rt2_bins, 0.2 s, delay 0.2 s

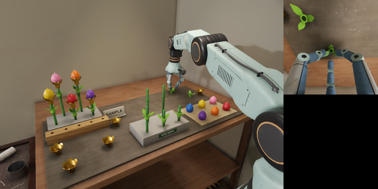R 509 -488 59, 6 -5 -100, 83 55 2, 30, tips 0 -23 147, 20 12 147, -20 11 147. Base. Camera 31 407 452, 57 -71 -41, -79 -62 -2

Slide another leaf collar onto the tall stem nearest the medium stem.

0 128 128 117 128 128 128 201 128 128 128 128 128 128 128 128 128 128 128 128
